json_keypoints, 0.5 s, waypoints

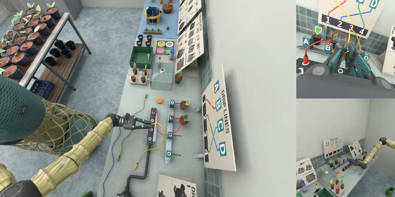R 929 -14 123, 100 -5 -3, -5 -100 1, 11. Base. Camera 990 -211 913, -9 43 -90, 99 8 -6
{"arm": {"points": [808.8, -8.7, 127.5, 929.3, 1.2, 123.2, 927.9, -29.6, 123.5]}, "base": [0.0, 0.0, 0.000]}

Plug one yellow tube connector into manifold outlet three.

{"arm": {"points": [815.3, -8.4, 112.6, 935.6, -4.5, 108.0, 934.6, -24.4, 108.1]}}
